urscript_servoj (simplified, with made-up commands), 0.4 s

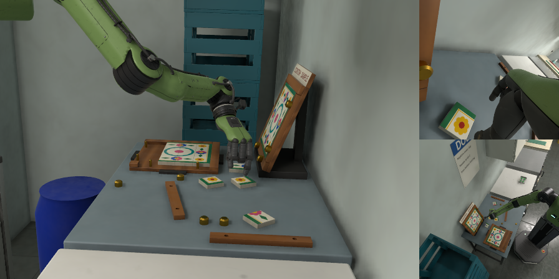R joints 7 37 68 -99 111, 327 -557 899, -10 -3 -99, -57 -81 9, 41, tips 15 8 124, 14 85 125, 6 44 74, -10 40 66. Torso joints 883. Base. Camera -677 -972 1283, 86 43 -27, 46 -89 3
servoj([0.1223, 0.6480, 1.1822, -1.7233, 1.9442])
rq_move(146)
set_thumb([0.015, 0.008, 0.124])
set_index([0.014, 0.085, 0.125])
set_middle([0.006, 0.044, 0.074])
set_ring([-0.010, 0.040, 0.066])
set_torso([0.883])
set_base([0.000, 0.000, 0.0000])

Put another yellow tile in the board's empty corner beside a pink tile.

servoj([0.1876, 0.6465, 1.0953, -1.6600, 1.9846])
rq_move(145)
set_index([0.014, 0.086, 0.125])
set_ring([-0.010, 0.041, 0.066])
set_base([0.000, 0.000, 0.0002])
